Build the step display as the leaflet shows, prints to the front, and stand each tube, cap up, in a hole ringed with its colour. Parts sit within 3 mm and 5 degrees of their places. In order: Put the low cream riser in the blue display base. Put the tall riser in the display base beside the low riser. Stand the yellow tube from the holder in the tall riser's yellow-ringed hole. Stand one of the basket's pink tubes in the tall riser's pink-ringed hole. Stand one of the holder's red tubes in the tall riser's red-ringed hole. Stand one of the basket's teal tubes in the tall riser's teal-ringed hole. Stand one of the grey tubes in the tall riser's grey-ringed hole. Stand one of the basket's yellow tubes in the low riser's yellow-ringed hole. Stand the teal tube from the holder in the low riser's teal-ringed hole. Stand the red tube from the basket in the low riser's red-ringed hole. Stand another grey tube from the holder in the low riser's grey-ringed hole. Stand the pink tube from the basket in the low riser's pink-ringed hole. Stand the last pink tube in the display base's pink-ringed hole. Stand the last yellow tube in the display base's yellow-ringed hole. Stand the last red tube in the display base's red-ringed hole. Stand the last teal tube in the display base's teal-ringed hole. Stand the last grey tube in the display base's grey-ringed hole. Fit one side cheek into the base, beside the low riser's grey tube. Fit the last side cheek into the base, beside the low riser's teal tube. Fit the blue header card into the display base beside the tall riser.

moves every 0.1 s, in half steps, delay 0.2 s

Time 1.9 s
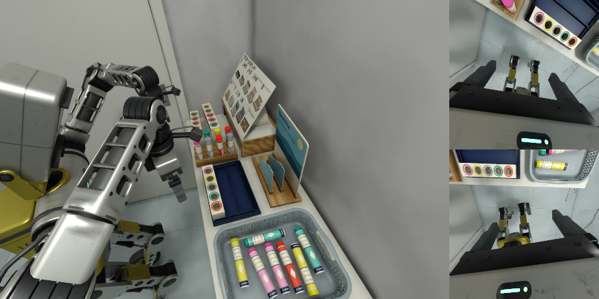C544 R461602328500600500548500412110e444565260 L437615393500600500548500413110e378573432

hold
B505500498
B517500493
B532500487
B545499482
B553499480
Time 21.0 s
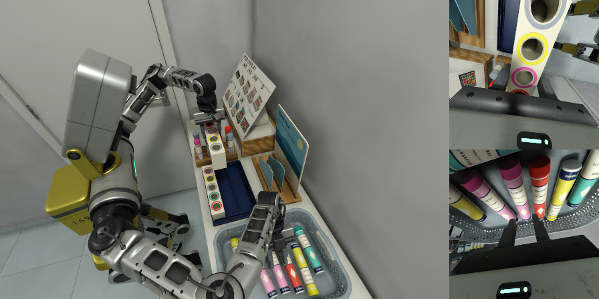C544 R531675298513585448597500524034e492612264 L481631396499600500403499477051e432584444

L525608444
L515604468
L509580485
L505550497e509518496
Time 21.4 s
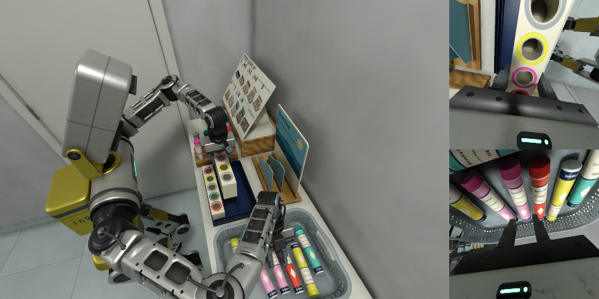C544 R531675298513585448597500524034e492612264 L487652381500600500403500476051e443595437

L500524500e503504497
hold
hold
hold
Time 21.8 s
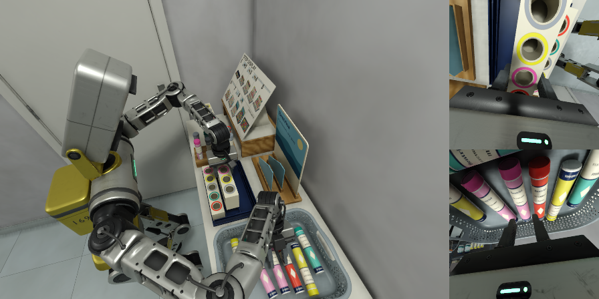C544 R531675298513585448597500524034e492612264 L488662379500600499403500476051e444598436

hold
L500514502502500500500
L501528504
L499544502
L499552502
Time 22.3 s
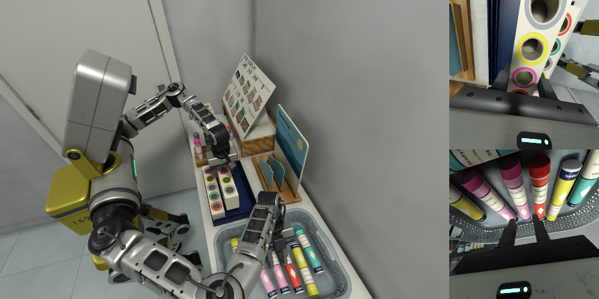C544 R531675298513585448597500524034e492612264 L488665380500600500403500476051e444599436

L500546500
L500532500
L500524500
L499526502
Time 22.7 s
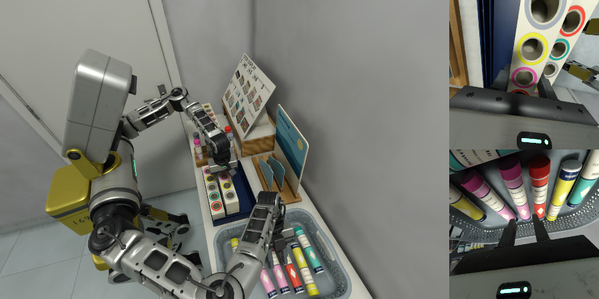C544 R531675298513585448597500524034e492612264 L488674380500600500403500476051e446604436

L500520506
hold
hold
L500504506
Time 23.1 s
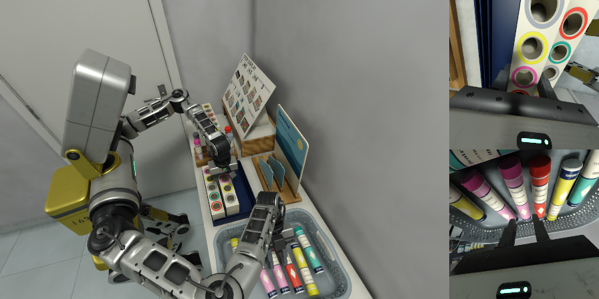C544 R531675298513585448597500524034e492612264 L488675379500600500403500476051e446605436

L500492506
L500474506e495482503
L500460502498500500500e493476504
L500456498e493478504
L501458498498500499500e493480504
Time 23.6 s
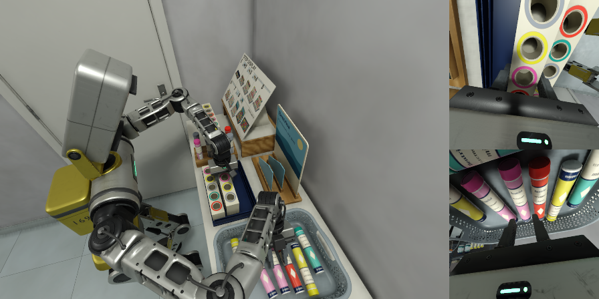C544 R531675298513585448597500524034e492612264 L488672380500600500403500476051e445602437

L500462498e494482501
L500470498498500500500e494484501
L500484500e498494500
Le500498500
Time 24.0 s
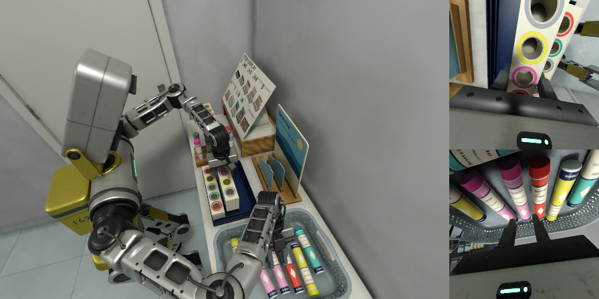C544 R531675298513585448597500524034e492612264 L488663380501600498403501476051e444599437

L500500500
hold
hold
L500514500498500499500
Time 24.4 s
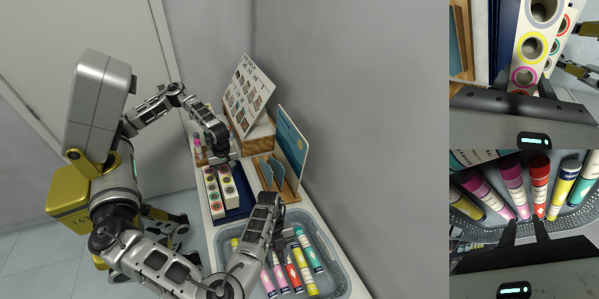C544 R531675298513585448597500524034e492611264 L488662380500600498403500476051e444598437

L500528502495500497500
L499544502
L500550502
L500542500
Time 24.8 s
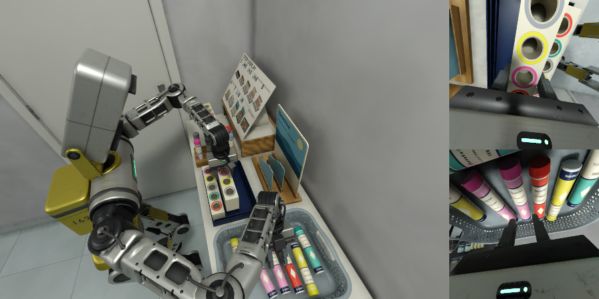C544 R531675298513585448597500524034e492611264 L488668380502600496403501476051e444602439

L500530500
L500524500
L500524500
L499518502498500500500
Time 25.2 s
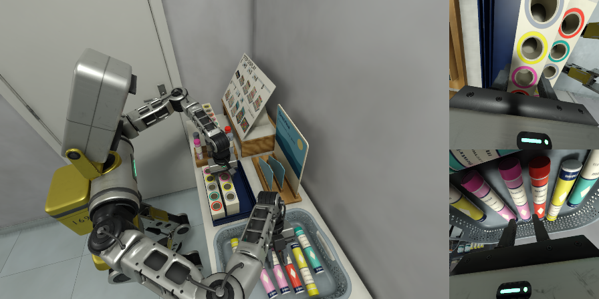C544 R531675298513585448597500524034e492611264 L488675379502600496403501476051e445606438

hold
hold
hold
L499502504
L499490504498500500500
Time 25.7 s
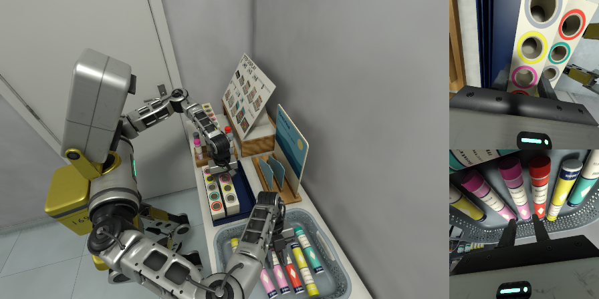C544 R531675298513585448597500524034e492612264 L489675379502600495403501476051e445606438

L499472504e493484506
L500458500496500499500e491476506
L500454498496500499500e491478506
L500458498496500499500e491480506
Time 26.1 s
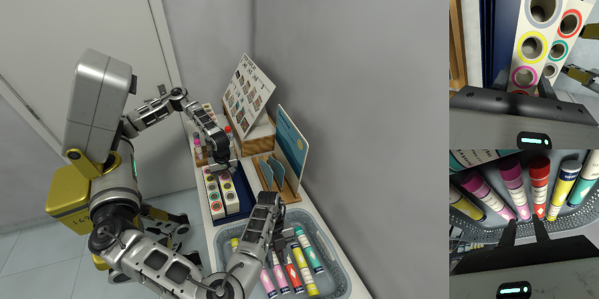C544 R531675298513585448597500524034e492612264 L488670380502600494403500476051e444603439

L500462498
L502470500
L502482500498500500500
hold
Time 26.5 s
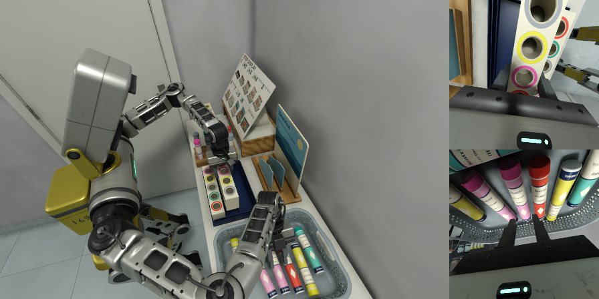C544 R531675298513585448597500524034e492611264 L489662379502600492403500476051e442600440

hold
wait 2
L498516500
L498530500
L500544500
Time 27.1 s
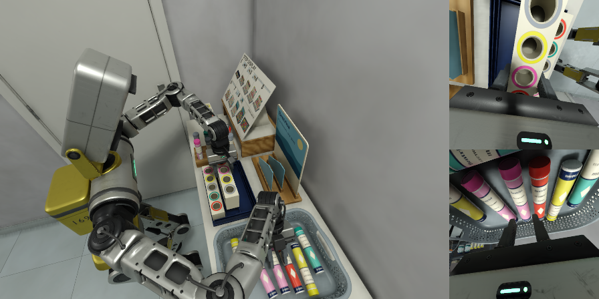C544 R531675298513585448597500524034e492611264 L489662379502600491403500476051e442600440

L500552500
L500544500
L500532500
L500524500
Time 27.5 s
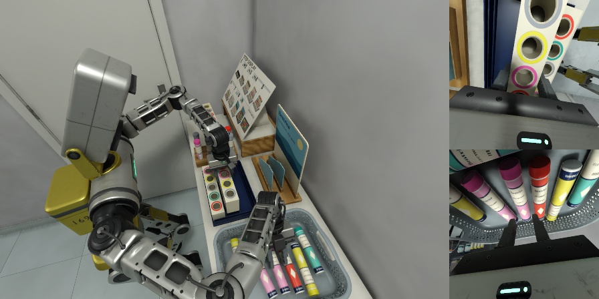C544 R531675298513585448597500524034e492611264 L488672379502600491403500476051e443606440

L500522500
L500514500e501500498
hold
L498500500502500500500
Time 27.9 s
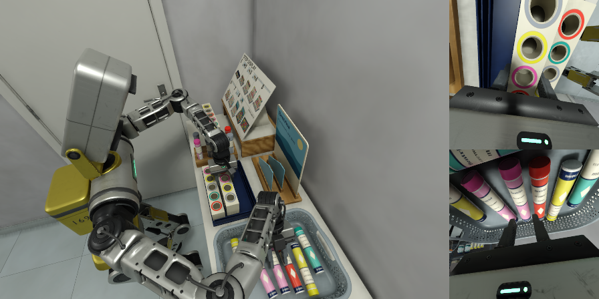C544 R531675298513585448597500524034e492612264 L488677379502600491403500476051e444608440

L500500500
hold
L500502500500500502513
hold
